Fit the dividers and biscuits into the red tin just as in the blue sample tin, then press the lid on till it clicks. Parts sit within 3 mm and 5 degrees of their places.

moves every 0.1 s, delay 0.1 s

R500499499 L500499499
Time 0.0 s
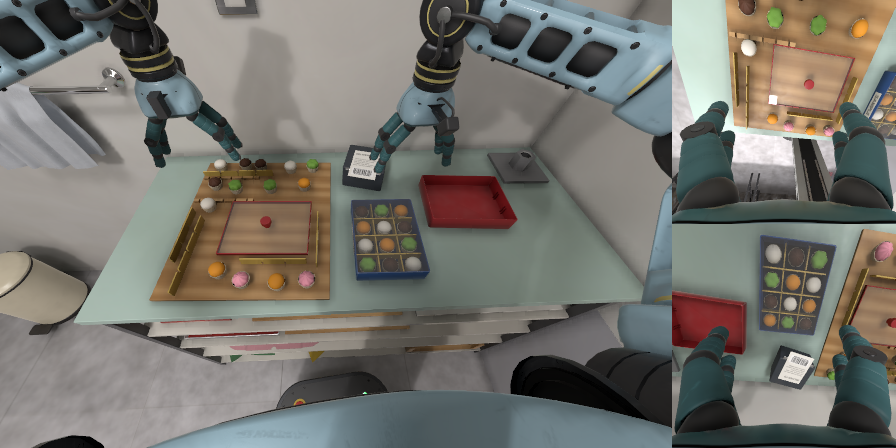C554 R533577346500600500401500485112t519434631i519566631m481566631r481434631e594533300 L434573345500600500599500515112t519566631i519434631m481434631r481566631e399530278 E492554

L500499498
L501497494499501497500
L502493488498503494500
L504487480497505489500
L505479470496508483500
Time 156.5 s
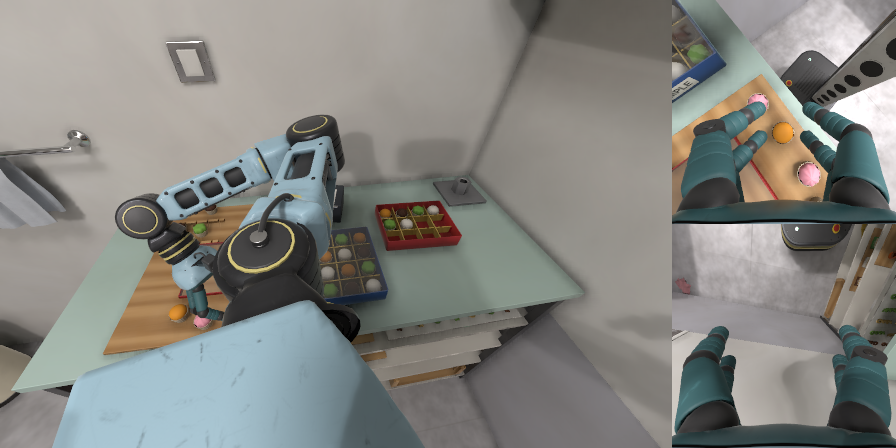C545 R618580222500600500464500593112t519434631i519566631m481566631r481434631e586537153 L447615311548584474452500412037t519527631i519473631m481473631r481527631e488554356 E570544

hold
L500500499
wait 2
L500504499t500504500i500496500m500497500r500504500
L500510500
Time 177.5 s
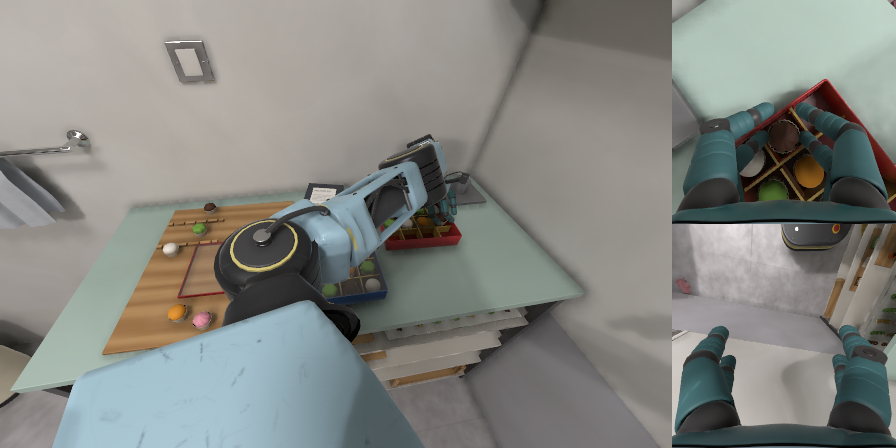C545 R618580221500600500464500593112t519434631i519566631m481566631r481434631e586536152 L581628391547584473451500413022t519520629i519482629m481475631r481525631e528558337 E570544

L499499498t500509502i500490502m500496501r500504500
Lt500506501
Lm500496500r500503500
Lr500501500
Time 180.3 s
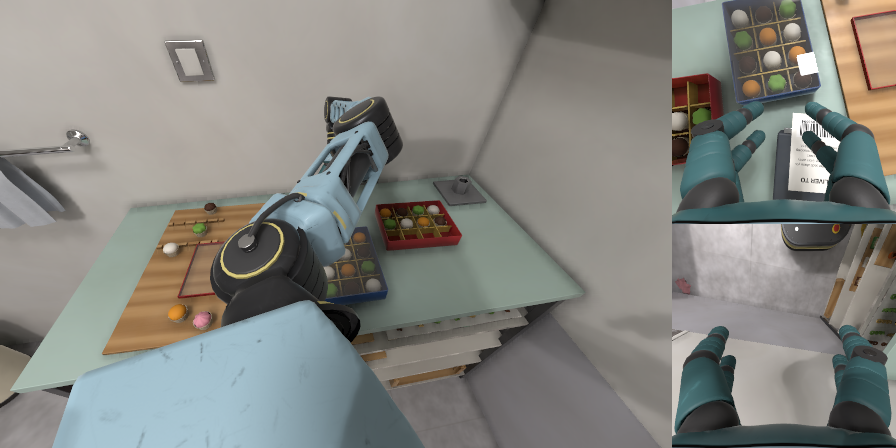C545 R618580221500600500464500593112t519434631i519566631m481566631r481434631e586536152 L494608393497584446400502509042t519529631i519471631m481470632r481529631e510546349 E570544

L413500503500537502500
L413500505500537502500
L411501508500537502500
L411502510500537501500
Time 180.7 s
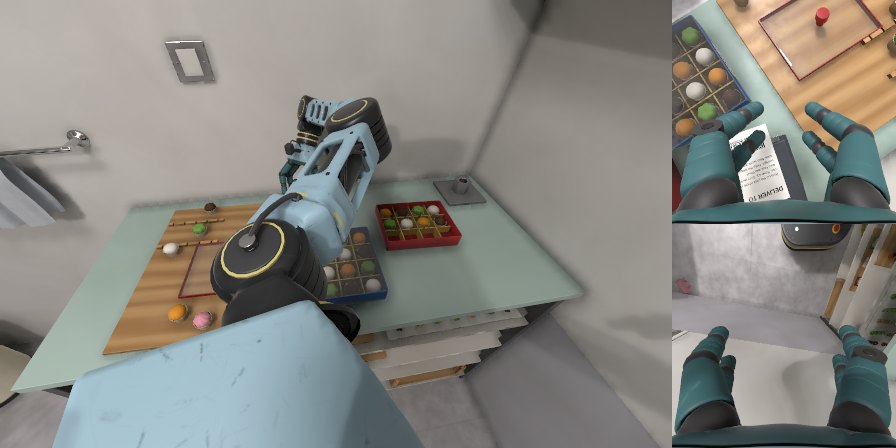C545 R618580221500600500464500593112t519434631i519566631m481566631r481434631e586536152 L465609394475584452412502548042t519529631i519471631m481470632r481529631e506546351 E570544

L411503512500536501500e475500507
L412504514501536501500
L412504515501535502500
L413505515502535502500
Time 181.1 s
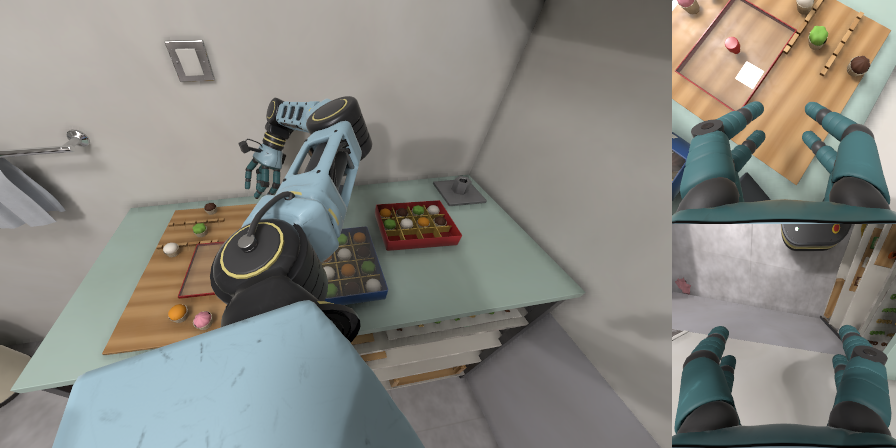C545 R618580221500600500464500593112t519434631i519566631m481566631r481434631e586536152 L436610398459584465438502579042t519529631i519471631m481470632r481529631e497546353 E570544

L413505513502535501500
L415506511502534501500
L423508508501531501500
L435510506501526502500
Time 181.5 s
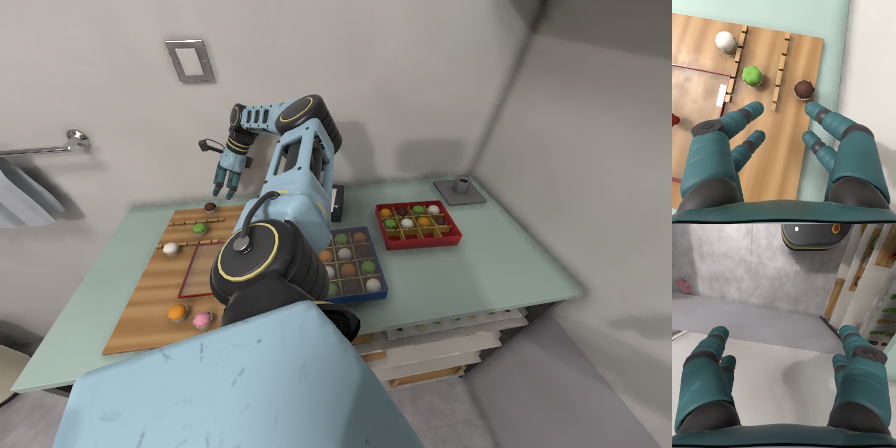C545 R618580221500600500464500593112t519434631i519566631m481566631r481434631e586536152 L408612403449585484473502596042t519529631i519471631m481470632r481529631e484547355 E570544

L455511504501519502500
L474511502502512501500
L488509501
hold
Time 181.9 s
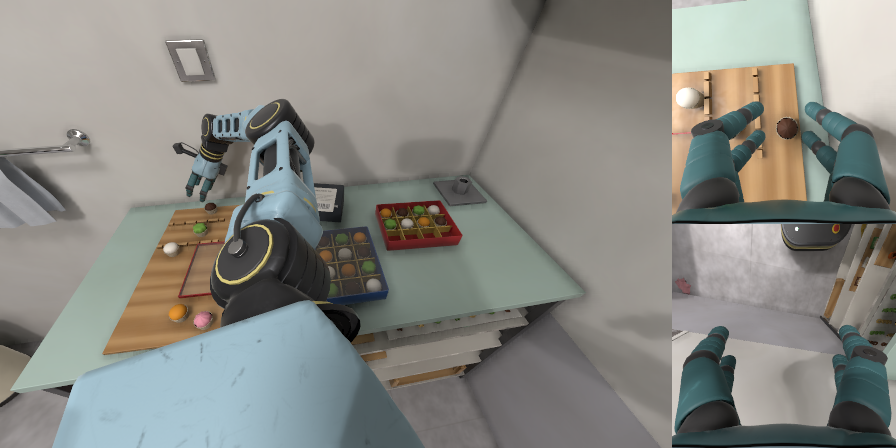C545 R618580221500600500464500593112t519434631i519566631m481566631r481434631e587536153 L391615405446584497496502600042t519529631i519471631m481470632r481529631e473549355 E570544

L498503500
hold
L499500499
hold
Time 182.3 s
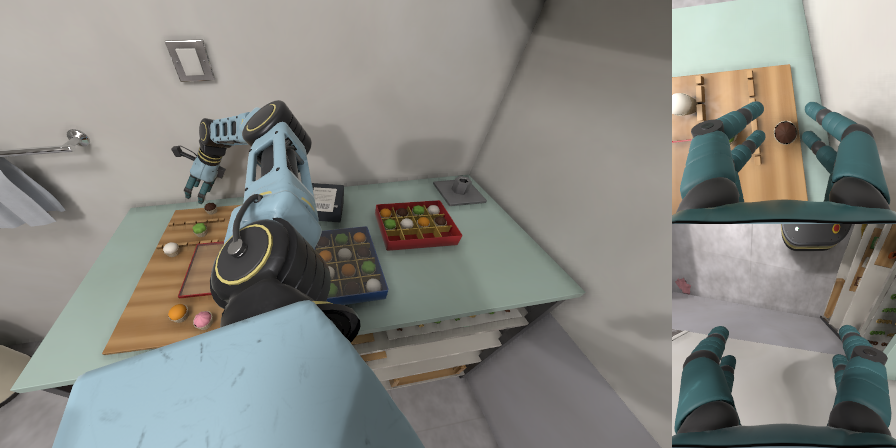C545 R618580221500600500464500593112t519434631i519566631m481566631r481434631e586536153 L390617405446584499498500600042t519529631i519471631m481470632r481529631e472549355 E570544

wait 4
L500499499
hold
hold
hold
L500503499t500501500i500498500m500499500r500501500
L500508500
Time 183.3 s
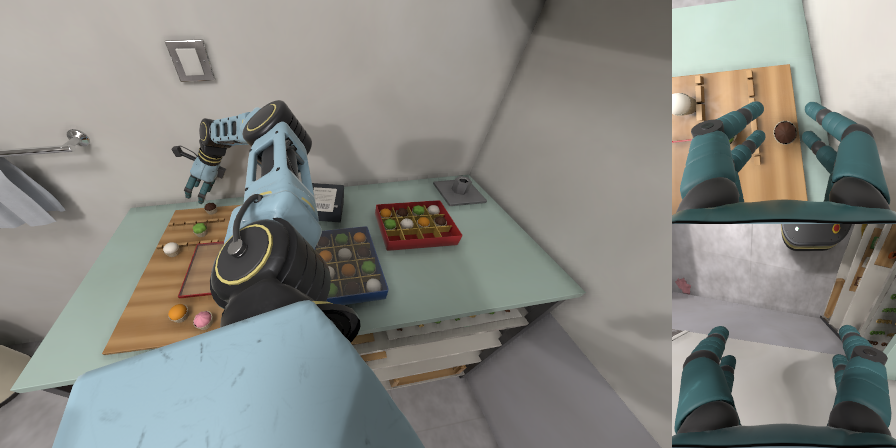C545 R618580221500600500464500593112t519434631i519566631m481566631r481434631e586536153 L390617405446584499498500600042t519529631i519471631m481470632r481529631e472549355 E570544

L501518500500500501500
L501527500
L500529500
L500526500
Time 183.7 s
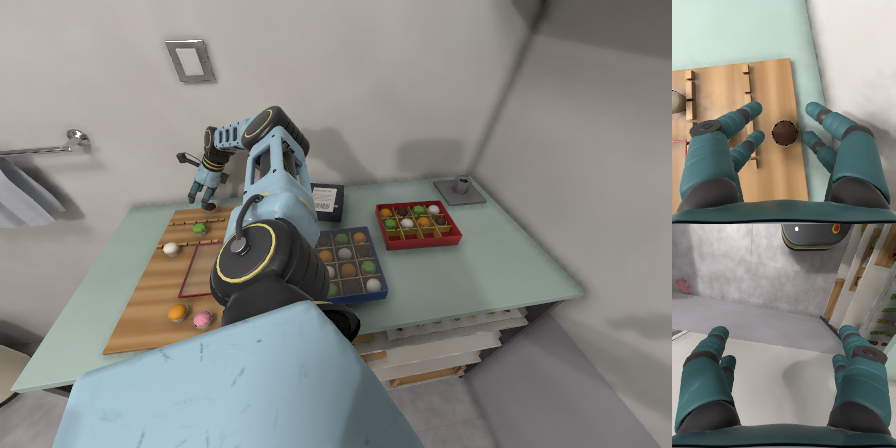C545 R618580221500600500464500593112t519434631i519566631m481566631r481434631e586536153 L390624406445584499498501600044t519530631i519470631m481470632r481530631e471551355 E570544

L499517499
L500510499
hold
hold
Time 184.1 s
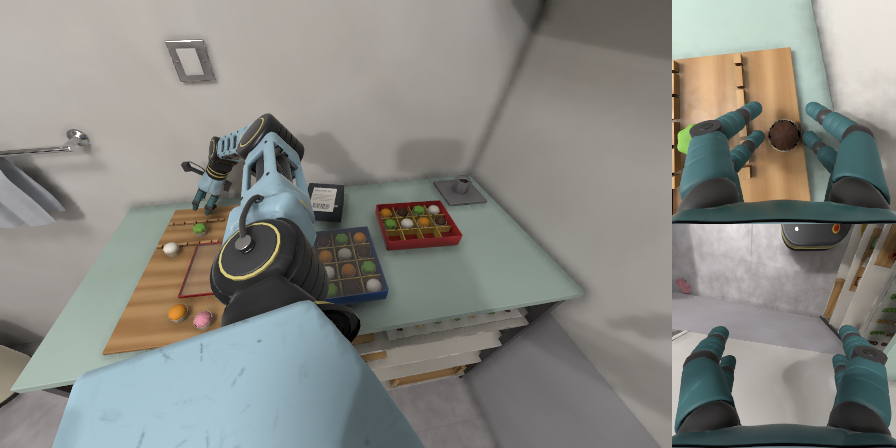C545 R618580221500600500464500593112t519434631i519566631m481566631r481434631e586536153 L390630406445584499498500600044t519530631i519469631m481470632r481530631e468554354 E570544

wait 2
Lt500488500i500512500m500513500r500488500
L499500499500500499500
Lt500487500i500512500m500513500r500488500
Lt500500499i500501499m500504498r500497499
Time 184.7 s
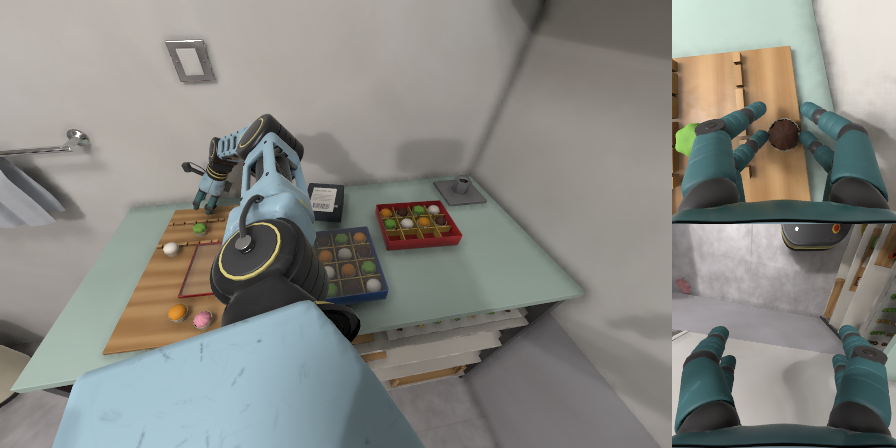C545 R618580221500600500464500593112t519434631i519566631m481566631r481434631e586536153 L390630406445584499498500600029t519522631i519477631m481475632r481525631e468555354 E570544

Lt500500498i500503498m500509496r500493497
Lr500492497
L500497499
L500491498
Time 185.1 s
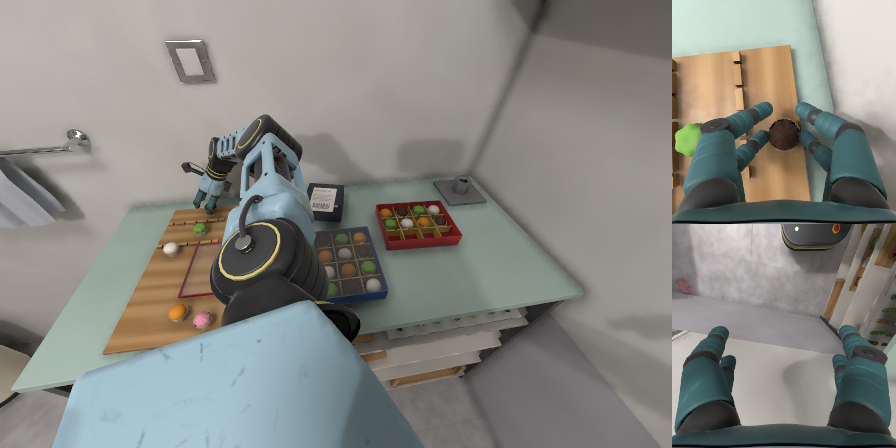C545 R618580222500600500464500593112t519434631i519566631m481566631r481434631e586536153 L390630406446584499498500600021t519519630i519481630m481475631r481525631e467555354 E570544

L500479498m500509498
L502467498
L511460496501498500500
L524460494500496500500
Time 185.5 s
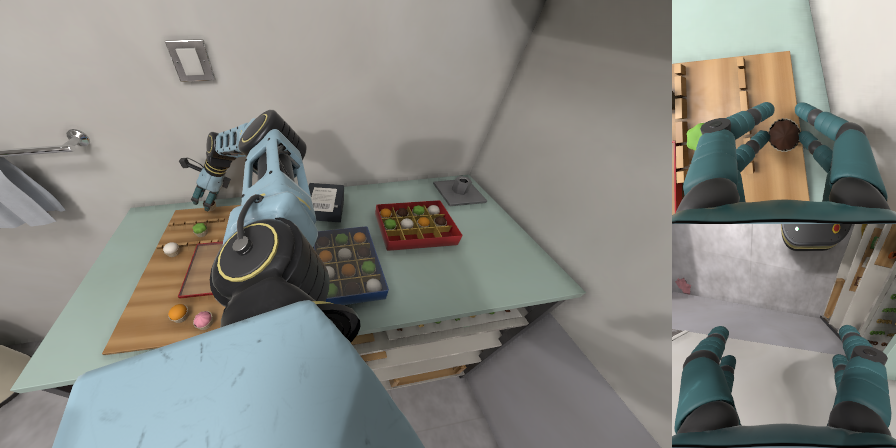C545 R618580221500600500464500593112t519434631i519566631m481566631r481434631e586536153 L390625406446584499498500600020t519519629i519482629m481476631r481525631e470552354 E570544

L545469489500492500500
L563478485500489500500
L577487482500487500500
L584491480499485500500
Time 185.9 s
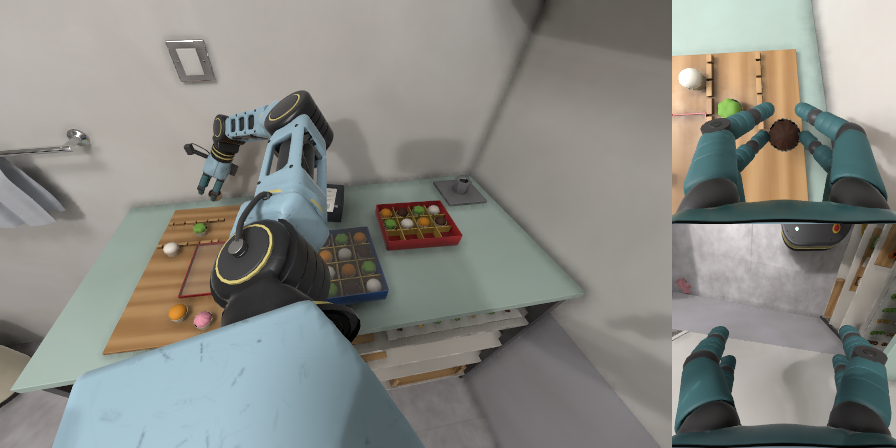C545 R618580221500600500464500593112t519434631i519566631m481566631r481434631e587536153 L403614403446584496492499600020t519519629i519482629m481475631r481525631e485545355 E570544

L586494479498485500500
L586494478498484500500
L586495478498484499500
L587495479499484499500
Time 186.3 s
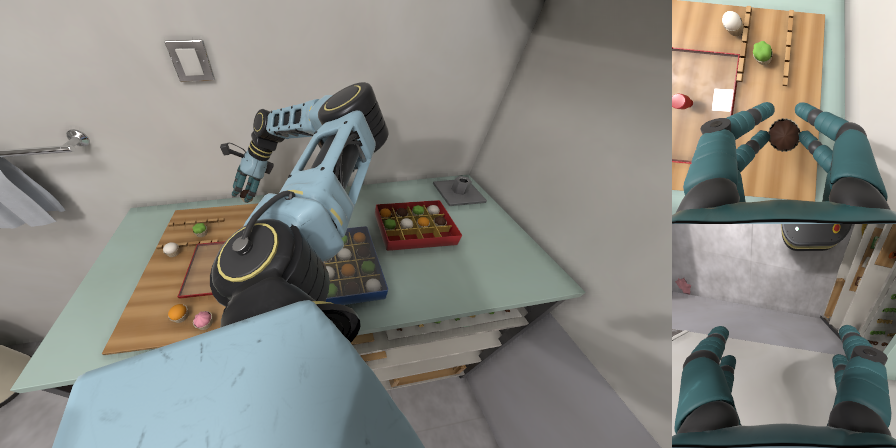C545 R618580221500600500464500593112t519434631i519566631m481566631r481434631e586536153 L430611398447584488476499597020t519519629i519483629m481476631r481525631e507541349 E570544

L589496478499484499500
L589497478499484500500
L589498478498484500500e535501471
L588499478498484499500
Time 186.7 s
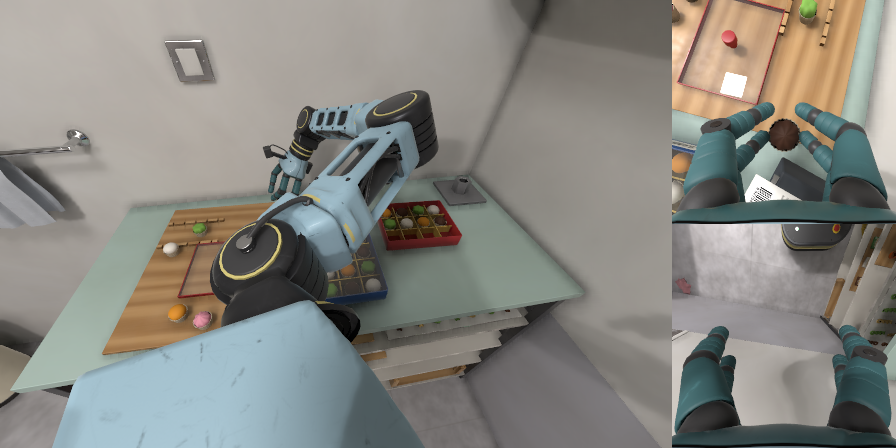C545 R618580221500600500464500593112t519434631i519566631m481566631r481434631e586536153 L459609391450584479459498591020t519519629i519483629m481476631r481525631e524541339 E570544

L587500479498484499500
L586501479498485499500
L586503479499485499500
L586506478499485499500
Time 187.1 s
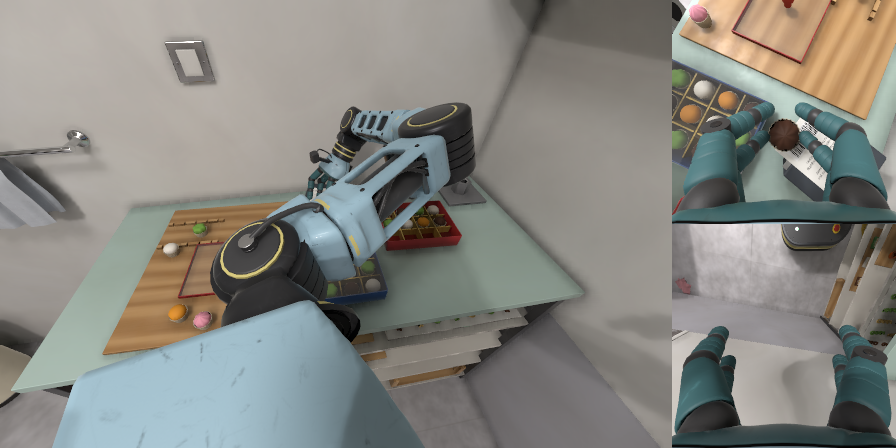C545 R618580221500600500464500593112t519434631i519566631m481566631r481434631e586536153 L489609385455584471444499583020t519519629i519483629m481476631r481525631e533542331 E570544

L586509478499484499500
L585512479499484499500
L581515480499485500500
L573517481499487499500
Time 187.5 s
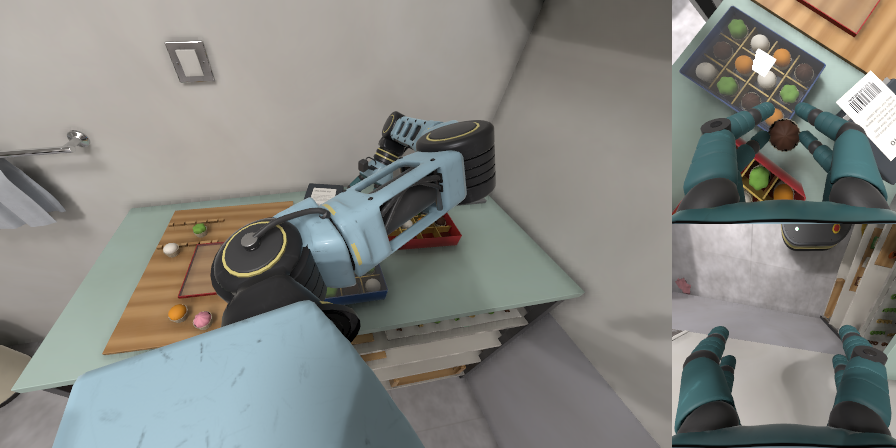C545 R618580221500600500464500593112t519434631i519566631m481566631r481434631e586536153 L517612379460584463431499572020t519519629i519483629m481476631r481525631e538545325 E570544

L555518485499490499500
L535517490499493499500
L517513494
L506509497
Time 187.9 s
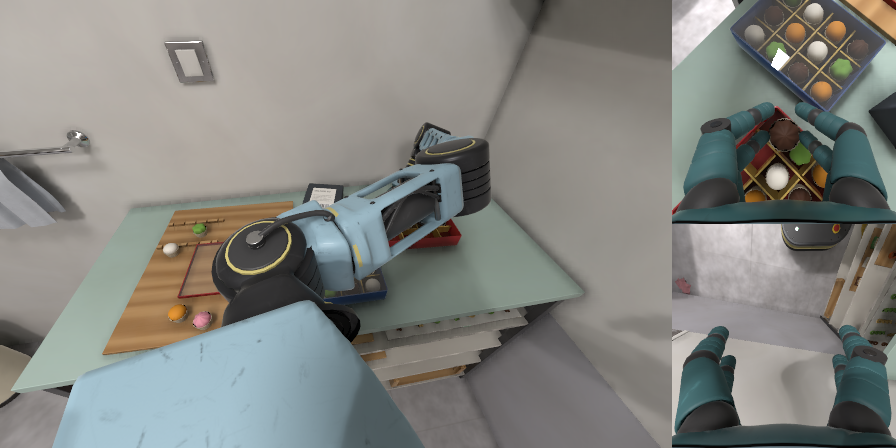C545 R618580221500600500464500593112t519434631i519566631m481566631r481434631e585536153 L538617374465584458423499564020t519519629i519483629m481476631r481525631e538551326 E570544

hold
L500502499
hold
L499500499
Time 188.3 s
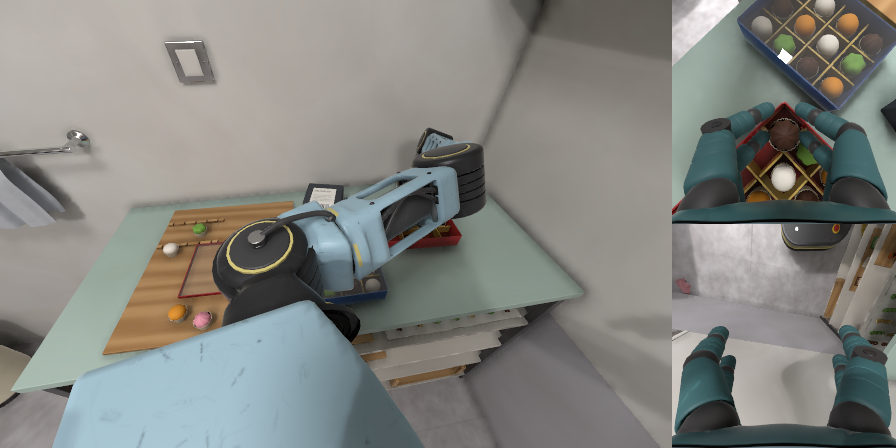C545 R618580221500600500464500593112t519434631i519566631m481566631r481434631e586536152 L540620374466584457422500562020t519519629i519483629m481476631r481525631e538552326 E570544

hold
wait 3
L499502499
L498505498
L497512497
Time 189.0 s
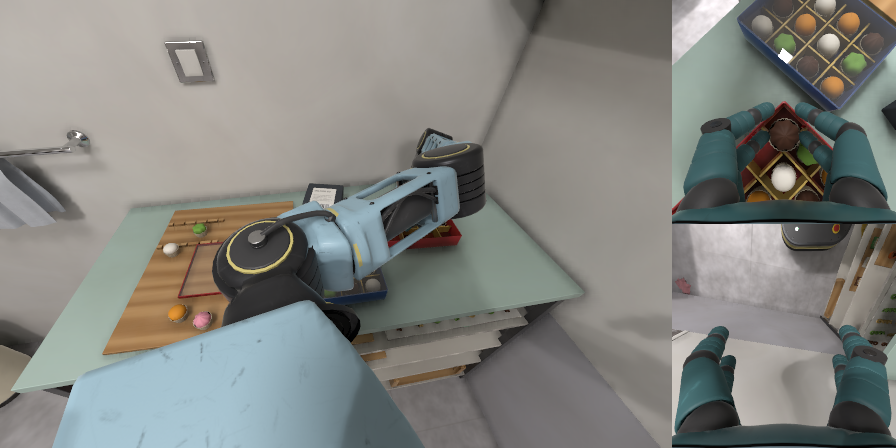C545 R618580221500600500464500593112t519434631i519566631m481566631r481434631e586536153 L540620374466584457422500562020t519519629i519483629m481476631r481525631e538552326 E570544

L496517495
L495518495
L496515495
L497510497
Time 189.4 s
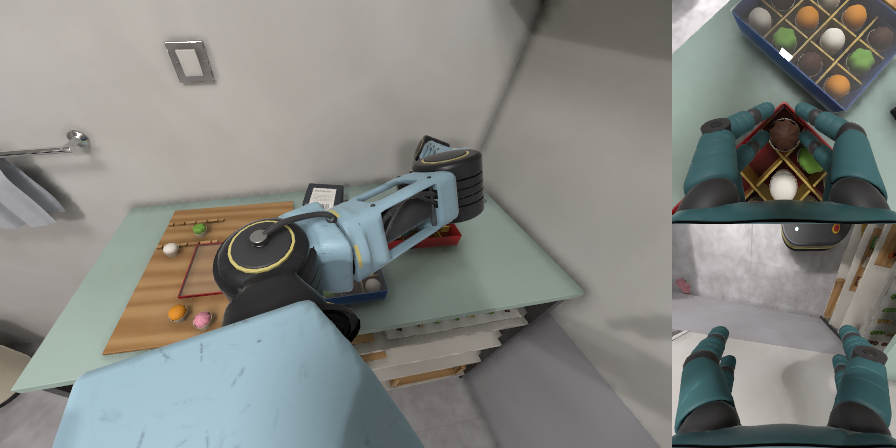C545 R618580221500600500464500593112t519434631i519566631m481566631r481434631e586536153 L539625373466584457422500562020t519519629i519483629m481476631r481525631e538555326 E570544

hold
hold
hold
hold
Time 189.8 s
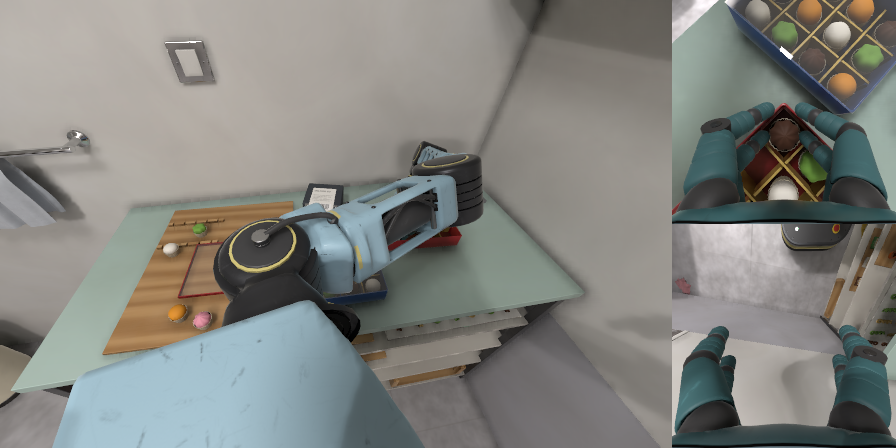C545 R618580221500600500464500593112t519434631i519566631m481566631r481434631e586536153 L538628372466584457422500562020t519519629i519483629m481476631r481525631e538556326 E570544

hold
L499500498r500492498
L499501498t500503501i500497501m500505499r500495499
Lt500508502i500492502m500499500r500501500
L499501499t500510502i500489502m500496500r500504500
Lt500508501i500490501m500495500
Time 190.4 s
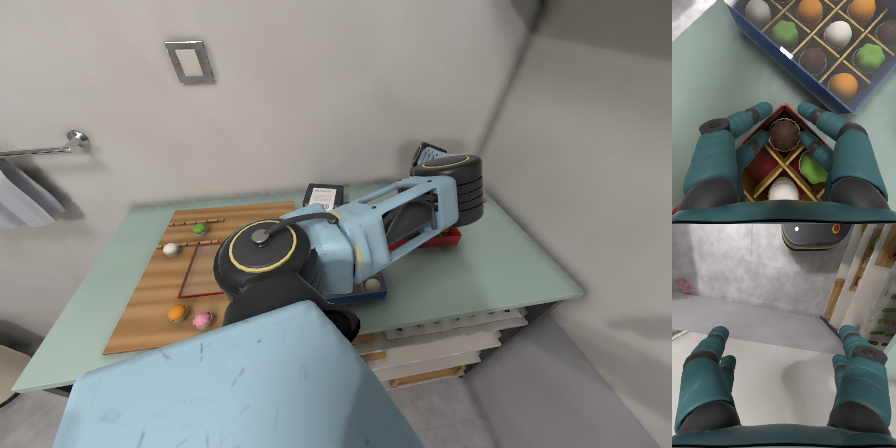C545 R618580221500600500464500593112t519434631i519566631m481566631r481434631e586536153 L538628372466584457422500562029t519524631i519479630m481475631r481526631e538556325 E570544

Lt500504500m500495500r500504500
Li500497500m500495500r500504500
Lm500494500r500505500
hold
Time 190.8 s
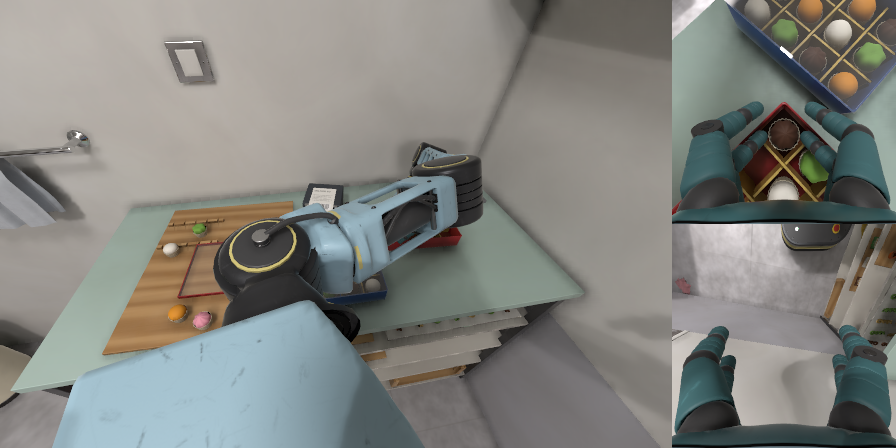C545 R618580221500600500464500593112t519434631i519566631m481566631r481434631e586536152 L538628372466584457422500562042t519529631i519471631m481473631r481527631e538556325 E570544

hold
Lm500495501r500504501
hold
Lr500505501
hold
hold
Lm500494501
Lr500506501
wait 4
L499498499m500493501r500507501
L500495500
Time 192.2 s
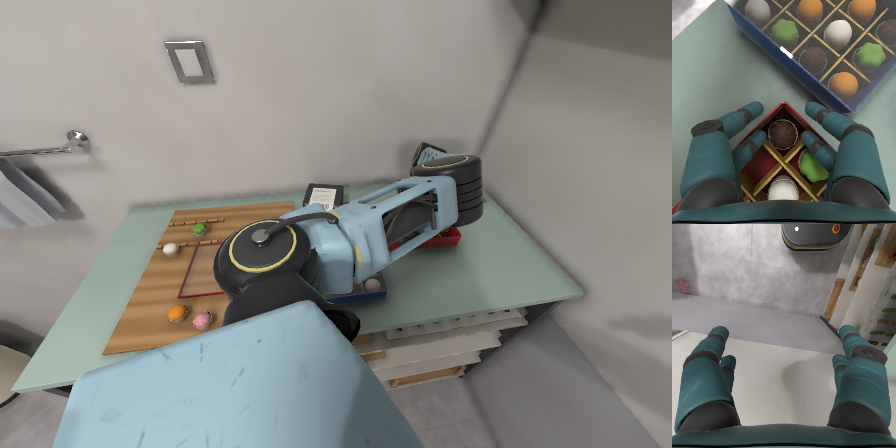C545 R618580221500600500464500593112t519434631i519566631m481566631r481434631e586536152 L538628372466584457422500562042t519529631i519471631m481472631r481528631e538556325 E570544

Re501500503 L502486503e497492505
L503477505
L500468506502501500500
L496465505504502502500m500503500r500498500
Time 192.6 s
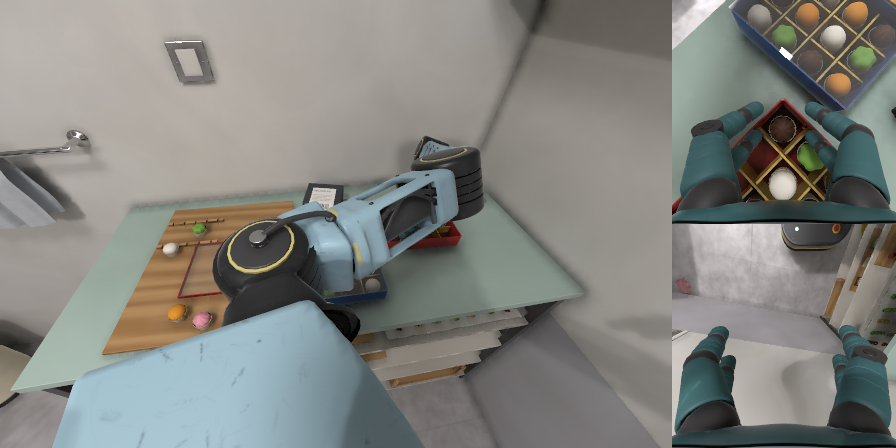C545 R618580221500600500464500593112t519434631i519566631m481566631r481434631e585536153 L539623373466584458422500562042t519529631i519471631m481466632r481534632e538554326 E570544

L488473503507504504500m500505499r500495499
L483486501509506505500
L484498500508505504500
L489505500505504503500
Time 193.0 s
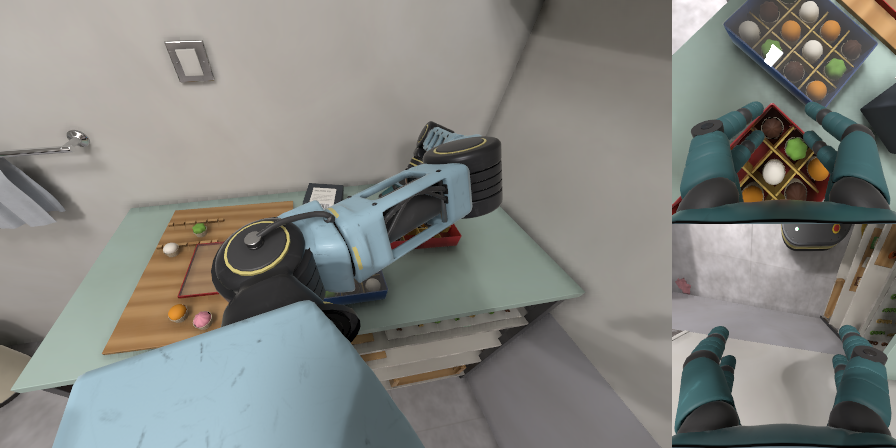C545 R618580221500600500464500593112t519434631i519566631m481566631r481434631e586536153 L535616375461586466425492566042t519529631i519471631m481469631r481530631e540548323 E570544

L494507500m500501500
hold
hold
L499501499
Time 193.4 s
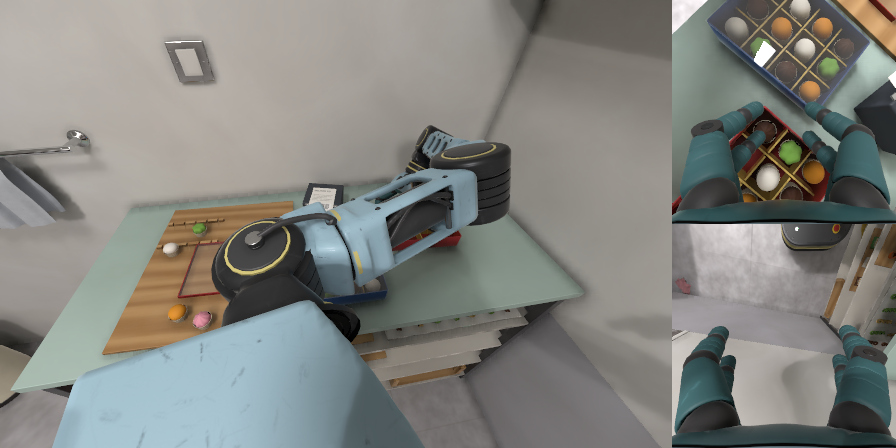C545 R618580221500600500464500593112t519434631i519566631m481566631r481434631e586536153 L534618375459586469427489567042t519529631i519471631m481470631r481530631e542549320 E570544

hold
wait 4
Lt500512500i500488500m500488500r500511500
Lt500524500i500476500m500476500r500523500
Lt500527500i500473500m500473500r500527500
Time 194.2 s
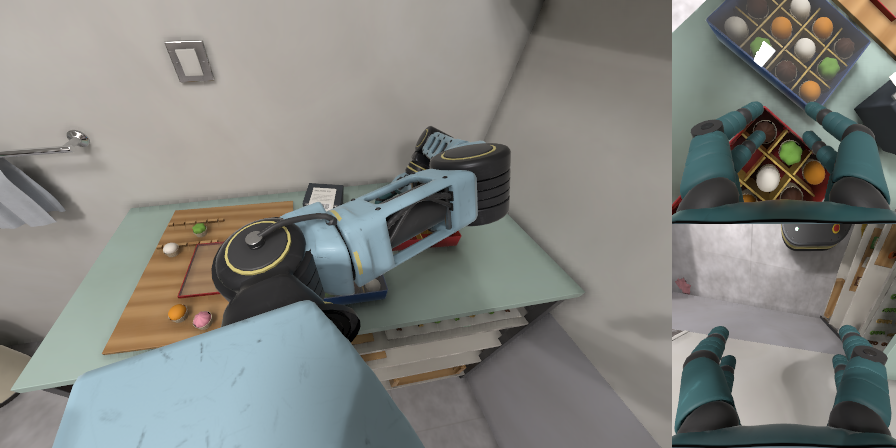C545 R618580221500600500464500593112t519434631i519566631m481566631r481434631e586536153 L534618375459586469427488567046t519531631i519469631m481469631r481531631e542549320 E570544

hold
hold
hold
hold
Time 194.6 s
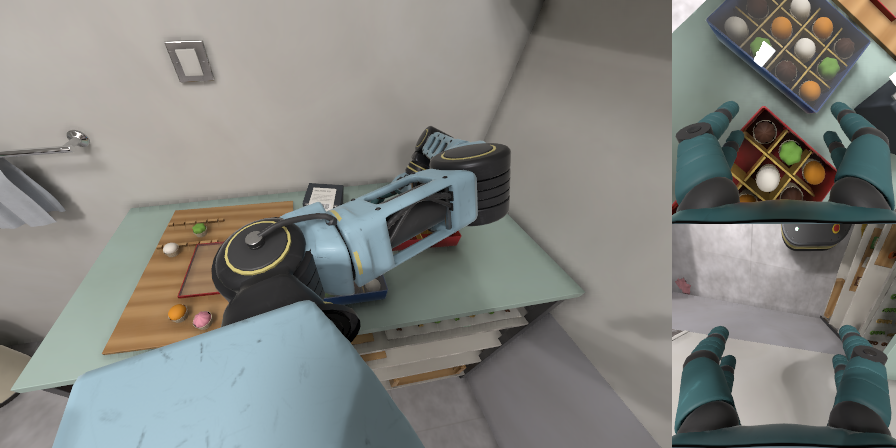C545 R618580221500600500464500593112t519434631i519566631m481566631r481434631e586536153 L534618375459586469427488567097t519558631i519444631m481444631r481556631e542549320 E570544

hold
L497503504
L496506510
L493511516
L493514519501500500500
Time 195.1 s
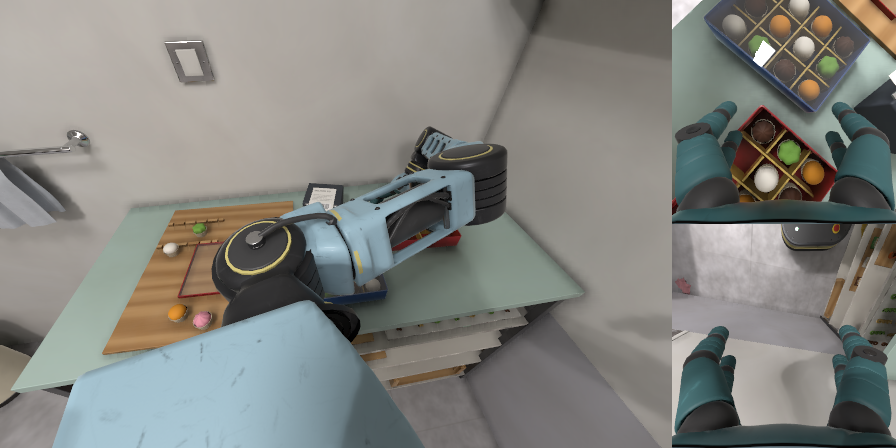C545 R618580221500600500464500593112t519434631i519566631m481566631r481434631e585536153 L533619377458586469427488567099t519558631i519443631m481442631r481558631e541550321 E570544

L493516515
L496515509
L498512503
L499508500
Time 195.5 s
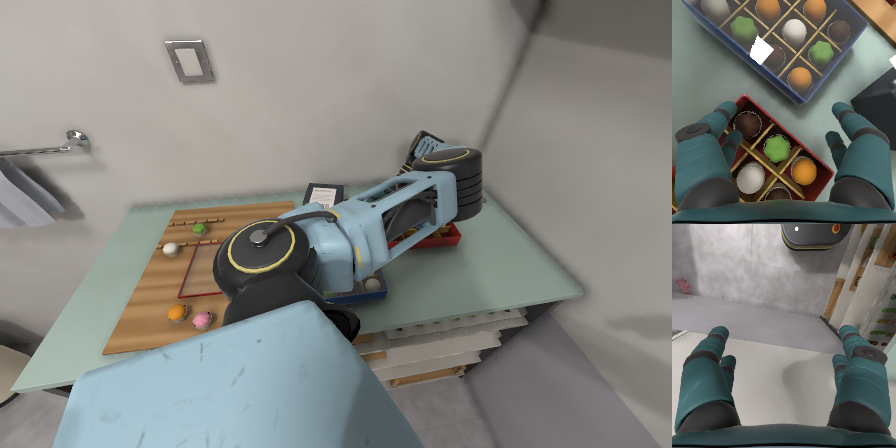C545 R618580221500600500464500593112t519434631i519566631m481566631r481434631e586536152 L531624382458586470427488567099t519558631i519443631m481442631r481558631e538554327 E570544

L499504499
L498502499
hold
L497500498
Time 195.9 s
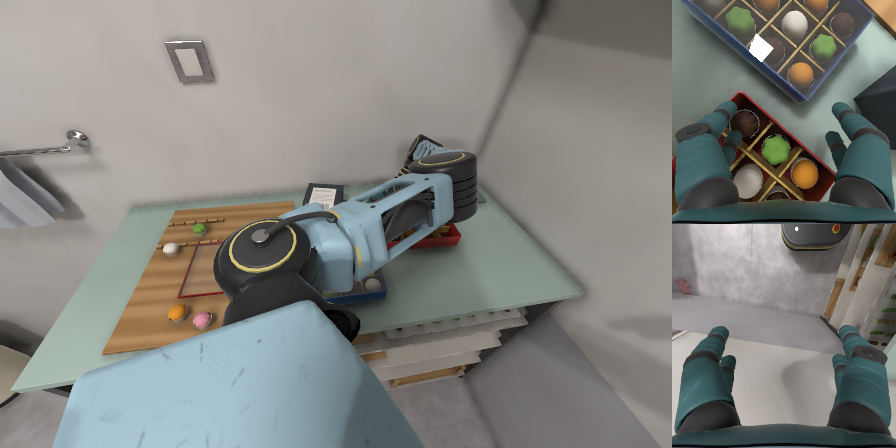C545 R618580221500600500464500593112t519434631i519566631m481566631r481434631e586536153 L531626382458586470427488567099t519558631i519443631m481442631r481558631e537556327 E570544

L497498498
L498495498
L499490497
L501485493
